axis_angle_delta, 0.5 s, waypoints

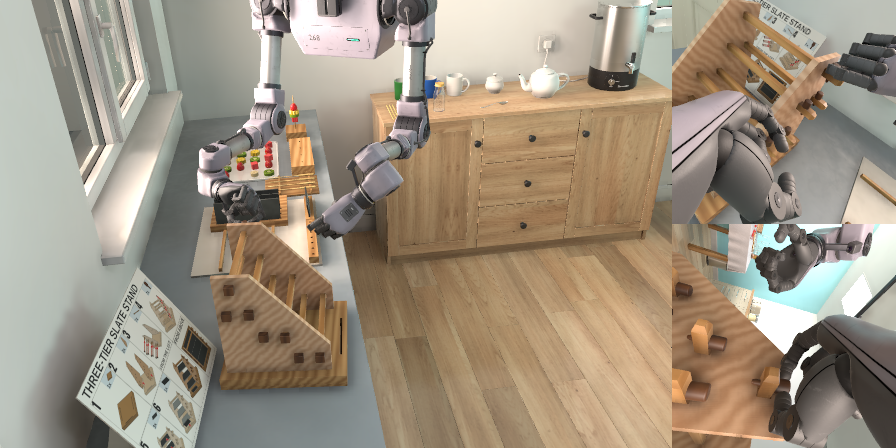R 593 -33 294, 86 43 -26, -36 89 28, 3, tips 16 34 108, 22 58 109, 5 45 63, -12 43 56, -28 40 50. L 458 99 248, -22 -75 -62, -97 15 17, 11, tips 15 -28 108, 22 -65 109, 5 -44 74, -11 -40 66, -27 -38 59. Base. Camera 1731 808 1083, -77 -40 -50, -43 90 -6

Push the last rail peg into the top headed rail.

right position: 0.0 0.0 -0.1; rotation: -0.67 0.73 -0.14 0.1; gripper: 1.1; thumb: 0.0 -0.5 0.0; index: 0.0 0.5 0.0; middle: 0.0 0.0 0.1; ring: 0.0 0.0 0.0; little: 0.0 0.0 0.0
left position: 0.0 0.0 0.0; gripper: 1.0; thumb: 0.0 0.0 0.0; index: -0.1 0.1 0.0; middle: 0.0 0.0 0.0; ring: 0.0 0.0 -0.1; little: 0.0 0.0 -0.1
